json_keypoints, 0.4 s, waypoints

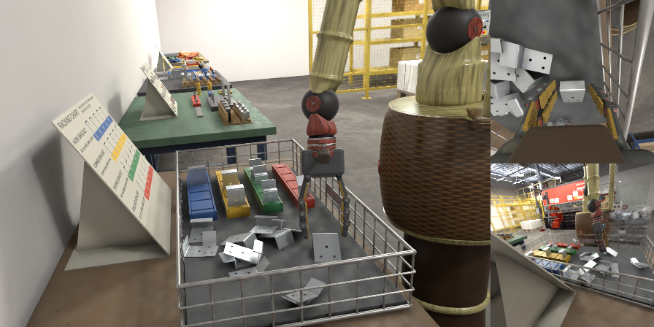R 332 359 58, -5 27 -96, -98 -17 0, 72. Base. Camera 264 1210 500, 26 -91 -31, -97 -25 -6
{"arm": {"points": [337.7, 326.2, 173.1, 377.0, 366.8, 57.7, 286.3, 350.8, 57.9]}, "base": [0.0, 0.0, 0.000]}

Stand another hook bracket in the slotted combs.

{"arm": {"points": [337.3, 326.5, 164.3, 356.9, 363.4, 48.8, 305.7, 354.0, 48.8]}, "base": [0.4, -0.3, 0.000]}
